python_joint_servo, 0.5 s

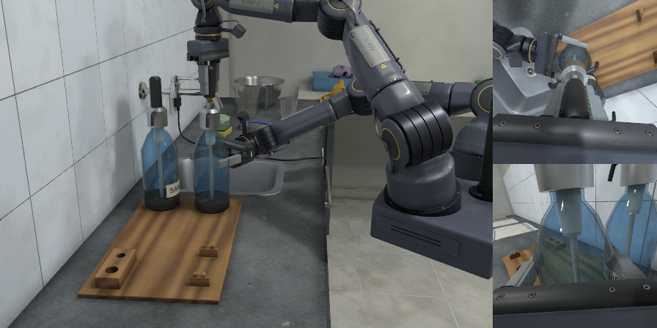R joints -12 97 35 39 49 47 58, 573 318 152, -2 100 -2, 100 2 0, 95. L joints -28 57 -88 53 44 97 158, 573 307 337, 1 0 -100, -20 98 0, 29. Torso joints 582. Base. Camera -421 1163 587, 67 -67 -33, -71 -71 0
right.servo_j([-0.216, 1.699, 0.610, 0.688, 0.858, 0.823, 1.016])
right.gripper.move(0.095)
left.servo_j([-0.496, 0.989, -1.539, 0.931, 0.770, 1.694, 2.766])
left.gripper.move(0.029)
torso.move(0.582)
base.move(0.000, 0.000, 0.000)

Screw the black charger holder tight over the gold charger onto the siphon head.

right.servo_j([-0.214, 1.706, 0.604, 0.684, 0.852, 0.821, 1.009])
right.gripper.move(0.080)
left.servo_j([-0.499, 0.985, -1.462, 0.997, 0.724, 1.610, 2.337])
left.gripper.move(0.019)
